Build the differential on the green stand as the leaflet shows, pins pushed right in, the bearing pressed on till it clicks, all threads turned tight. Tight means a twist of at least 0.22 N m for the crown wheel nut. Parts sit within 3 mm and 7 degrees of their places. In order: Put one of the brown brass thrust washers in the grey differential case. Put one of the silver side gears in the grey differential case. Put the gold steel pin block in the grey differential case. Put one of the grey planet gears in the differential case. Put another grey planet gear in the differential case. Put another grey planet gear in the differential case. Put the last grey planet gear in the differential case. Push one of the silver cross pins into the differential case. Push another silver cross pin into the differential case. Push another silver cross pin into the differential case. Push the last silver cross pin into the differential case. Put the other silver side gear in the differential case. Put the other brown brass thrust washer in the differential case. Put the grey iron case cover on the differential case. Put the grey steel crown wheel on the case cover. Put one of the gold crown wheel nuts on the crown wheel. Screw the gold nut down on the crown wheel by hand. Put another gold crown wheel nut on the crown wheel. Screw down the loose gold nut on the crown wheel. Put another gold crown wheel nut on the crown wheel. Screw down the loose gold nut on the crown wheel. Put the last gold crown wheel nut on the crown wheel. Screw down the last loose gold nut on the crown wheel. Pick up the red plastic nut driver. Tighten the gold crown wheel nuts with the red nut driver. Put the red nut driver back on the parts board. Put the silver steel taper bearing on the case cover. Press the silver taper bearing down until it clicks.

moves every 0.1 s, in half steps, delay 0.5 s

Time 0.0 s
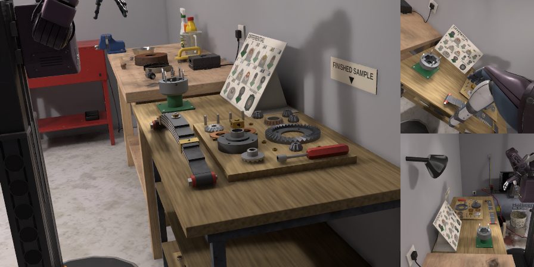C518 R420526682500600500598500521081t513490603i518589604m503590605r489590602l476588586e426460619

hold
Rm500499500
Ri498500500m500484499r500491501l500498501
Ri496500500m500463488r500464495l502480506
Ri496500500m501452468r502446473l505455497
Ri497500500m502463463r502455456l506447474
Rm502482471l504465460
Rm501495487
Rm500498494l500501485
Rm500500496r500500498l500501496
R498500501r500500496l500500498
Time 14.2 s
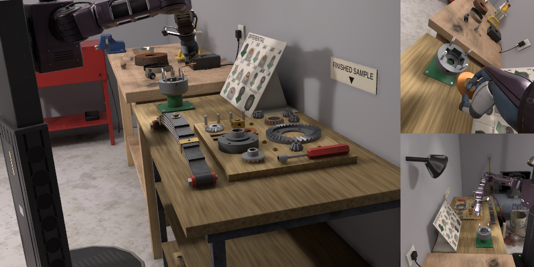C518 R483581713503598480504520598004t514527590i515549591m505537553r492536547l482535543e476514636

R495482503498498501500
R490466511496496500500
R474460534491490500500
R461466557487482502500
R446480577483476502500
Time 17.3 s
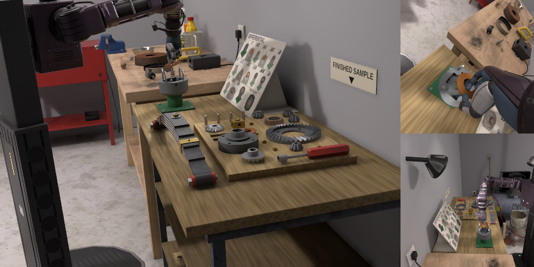C518 R467581737509592462478539590004t514527590i515550593m505537554r492536548l481534544e469516669

R497530499498500501500
R498528501e494510512
R496528502499500498500e495512513
R497522504499500498500e496512511
R495518504i500495497m500500501
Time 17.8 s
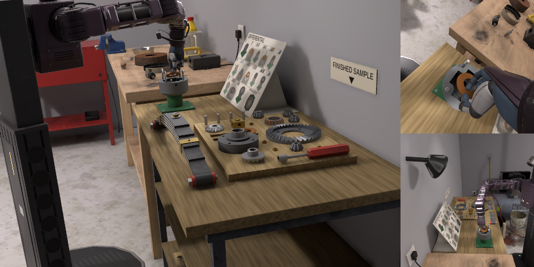C518 R466593737498589455479544587004t514527590i515550593m505537554r492536548l481534544e468526674

R496512506i500496498
R496508506t500501499i500499499m500500499
Rt500499500i500501500m500500499
Rt500497500i500503500
R496498506t500494502i500505500
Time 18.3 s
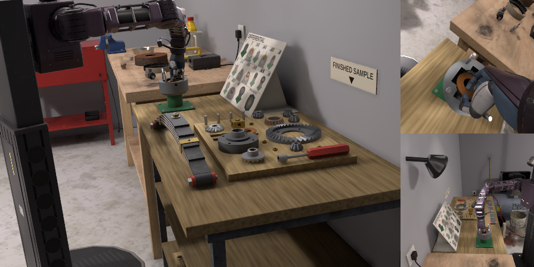C518 R466600737498589454479545587004t514527590i515550593m505537554r492536548l481534544e468528675

Rt500496501i500508500m500499504r500498503l501499502
Ri499505499m500499506r500498504l501498503
Rt500499500m500499506r500498505l501499504
Rm500500505r500498505
Rr500500505l500500502
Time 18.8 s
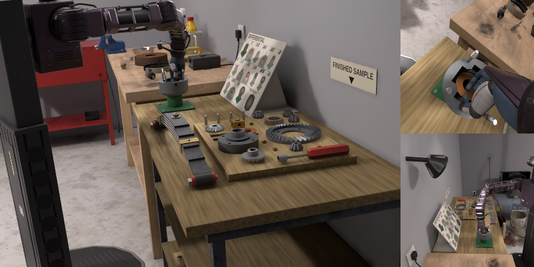C518 R466602737498589454479544587006t514526590i515551593m505537554r492536548l481534544e467530675

Rr499500505
Rt500498501m500500501r499502504l500500502
hold
R496496506r500501502
R496486506
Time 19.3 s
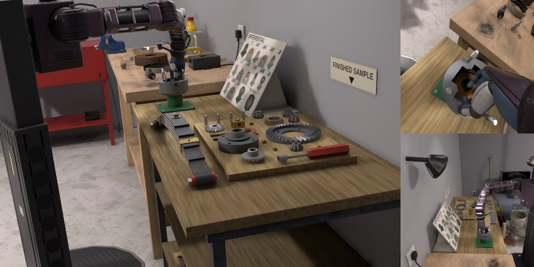C518 R466602737498589454479544587012t514522590i514557592m505536560r492533553l482533548e467530676

R496476506502498499500r500501501
R498466505506498499500r500500499
R497462504513498498500t500501500
R498458501521498499500r500499498
R497458495529498500500r500500498
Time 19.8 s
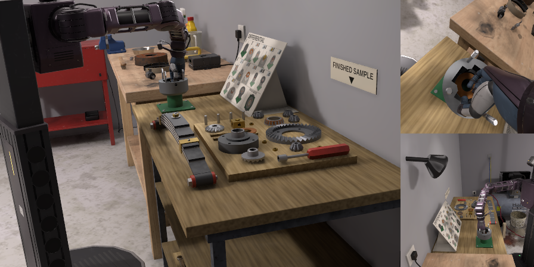C518 R466602737498589454479545587012t514522590i514557592m505536562r491534559l482533550e467529676

R498456492533498500500
R498454492535498499500r500500498e521478437
R497456495535498499500e517484439
R497460495531498500500e513490445
R496466495527498500500
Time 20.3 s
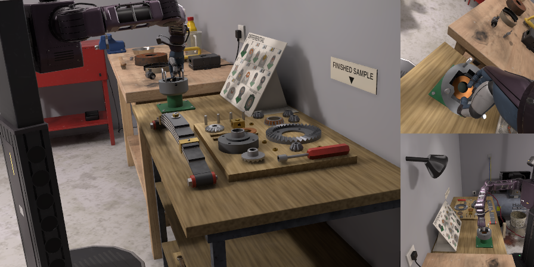C518 R466594738499593465479534591013t514521591i514557592m505536562r491534558l482533550e471524667

R498474496520498499500
R497488499
hold
R496498502
hold
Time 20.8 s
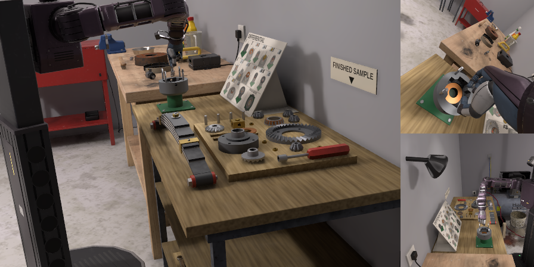C518 R466584737500600491477509597012t514522591i514557592m505536562r491534556l482533550e475521655

hold
hold
hold
hold
Rt500499501i500501502
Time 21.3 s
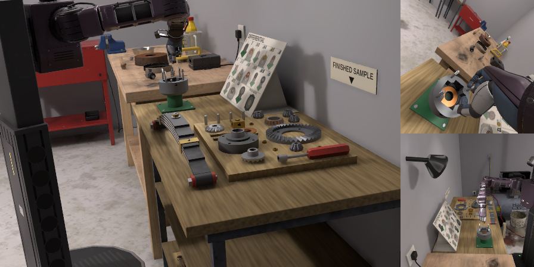C518 R466581736500600500476500597012t514522591i514557592m505536562r491534556l482533550e476520650

Rt501494506i499507508
Rt500483513i498519513
Rt501475512i499526510
Rt498474506i500522504
Ri501514499
Rt498491499
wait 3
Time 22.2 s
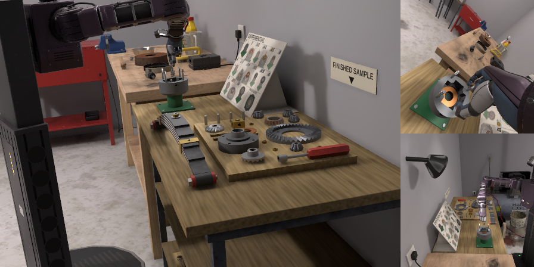C518 R466581736500600500476500597043t515503604i512580605m505536562r491534556l482533550e476520650

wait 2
R506486488500506500500t500505501i499491502
R514472473498512501500t500511501i499489502
R526464448496520502500t500514501i500490502
R539464428494530501500t500506500i500494500
R551476411494536501500t500504500i500495500e496470413
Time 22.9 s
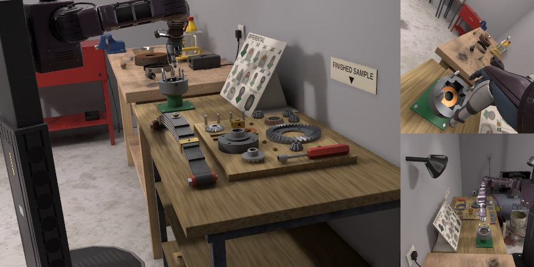C518 R466581736500600500476500597061t513490603i513589603m505536562r491534556l482533550e476520650

R555490402492540502500t500502500e492476413
R558498399492542502500t500507500i500496500r500500499
R558500399490542503500t500501500i500499500
R558500399490542503500t500506500i500494500l500500499
R558498399490542503500t500499500i500501500l501500500
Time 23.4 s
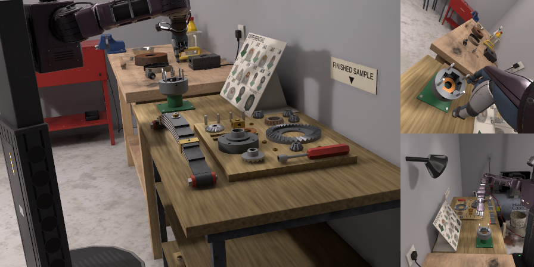C518 R475574722499600497497503600042t513502604i513576605m505536562r491534556l482533550e476514635

R560498398492542502500t500499500l501500500e475504425
R558500399492542502500e474506432
R557512402490542503500e476512441
R554528405490540503500e480518454
R542560426491530500500e486530467
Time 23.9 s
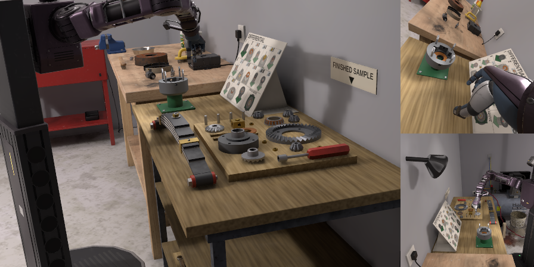C518 R491573695494599491534511593034t513507605i512571605m505536562r491534555l482533550e472514613

R530588448496522500500e497542484
R518600469496514500500
R514598478497510499500
R506578486
R502552490500504500500
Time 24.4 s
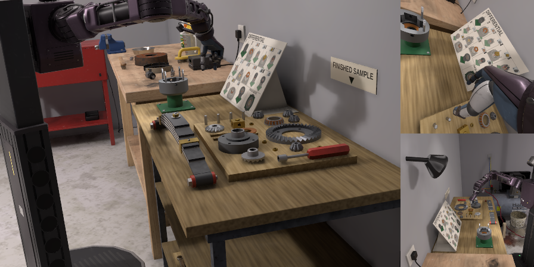C518 R505580671488598487564517575038t513505605i512574605m505536562r492534555l483533550e467518600

R500524496
hold
hold
hold
hold
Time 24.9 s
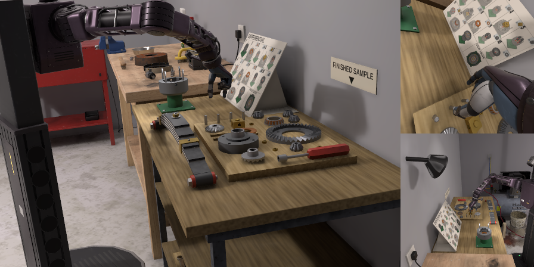C518 R508600665486598487569519570038t513505605i512574605m505536562r492534555l483533550e468525601

B499500499
B496501489
B490503472
B483505454
R492496497 B479506444
B479506445
B483505455
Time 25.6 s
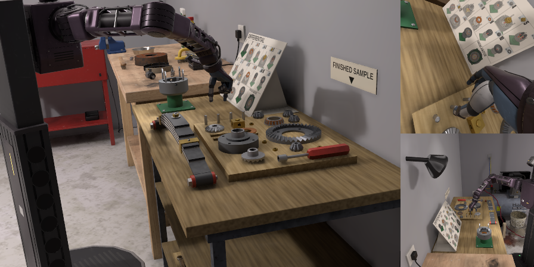C518 R509602664486598487570519569038t513505605i512574605m505536562r492534555l483533550e467526600

B490503473
hold
hold
hold
hold
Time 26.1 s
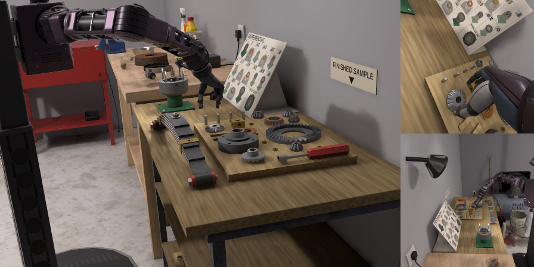C518 R497602636484598490581519556038t513505605i512574605m505536562r491534555l483533550e445526580

hold
hold
hold
hold
hold
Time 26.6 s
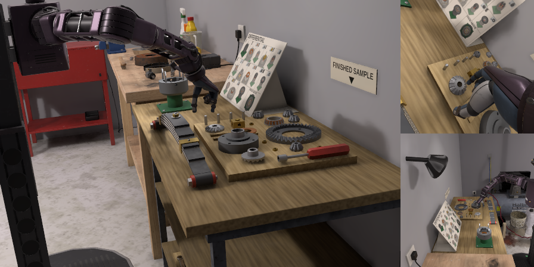C518 R496603632484598490582519554038t513505605i512574605m505536562r491534555l483533550e443526578

hold
hold
R499500503
hold
hold
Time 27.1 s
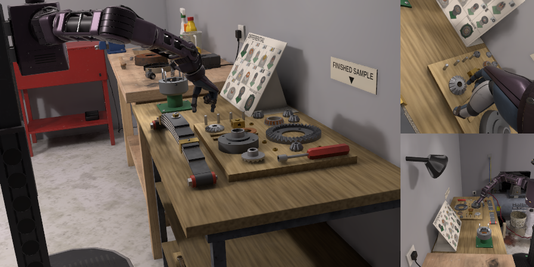C518 R496602632484598490582519554038t513505605i512574605m505536562r492534555l483533550e443526578

hold
R497516504
R498534505e507522505
R501550506
R501556506
R500548504
R497536504
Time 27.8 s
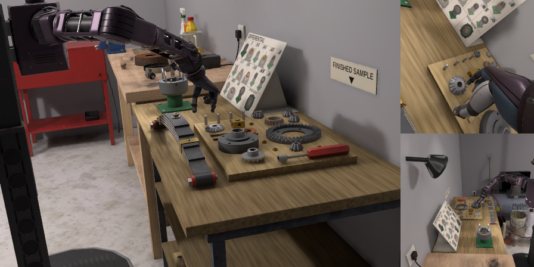C518 R496603633484598490582519554038t513505605i512574605m505536562r492534555l483533550e444527579

R498526501
R498524501
R498522501
R499518503i500499500
R502510504494500505500t500506500i500494500
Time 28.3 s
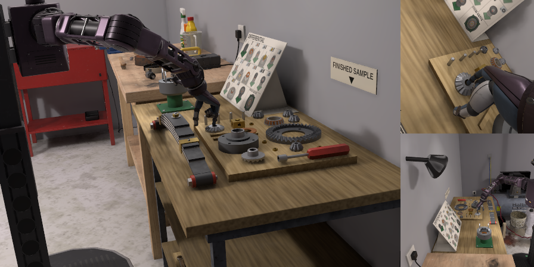C518 R496615634484598490582519554038t513505605i512574605m505536562r491534555l483533550e446532582

R507500505490500511500t500512500i501488500m500500498r500500498l500500498
R508494507490500516500t501518499i502482499m500500497
R508492507488500517500t501512499i502486499r500500497
R505492506488500517500t501509498i502486498m500500497l501500498
R503492505487500519500t499493500i499499499m500500503r500500502l500500502
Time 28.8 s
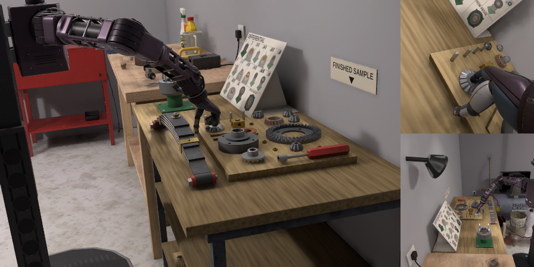C518 R496621634483598489582521553037t513505605i512573605m505536562r491534555l483533550e448535585

R504494505487500519500t499492501l500500502
R505494506487498519500t499494501i499499499
R508494507486500518500i500498499l500500501
R509496509488500517500
R506498508491500513500t500506499i501494499
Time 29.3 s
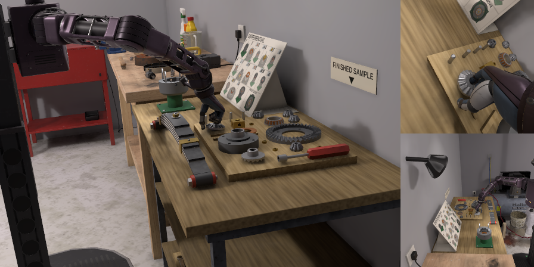C518 R498618635470593481578536551016t514521603i513565606m505536559r492533553l483533547e452534592

R503500507494500510500t501512498i502490498m500500498r500500498l500500498
R503502505495500507500t501517496i502485496m500500497l501500498
R503504505t501511498i502488497r500500497e508502521
R501504502t501508498i502488497m500500497l501501498e505498515
R498506501t501506498i502489496m500500497r500500498
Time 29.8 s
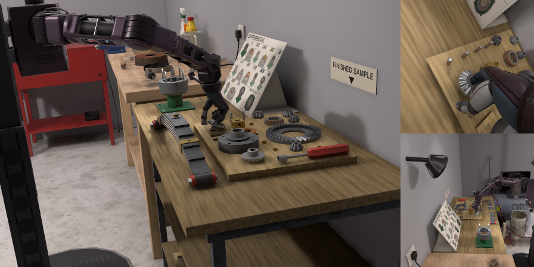C518 R500616636459587473573550548021t513516604i512562605m505536562r492533555l482533550e456535600

Ri501491497r500500498l500500498
R496504500t500511497i501487496m500500497r500500498l500500498
Rr500500498
Rt500512497i502487496m500500497r500500498l500500498
R495500498t501512496r500501498
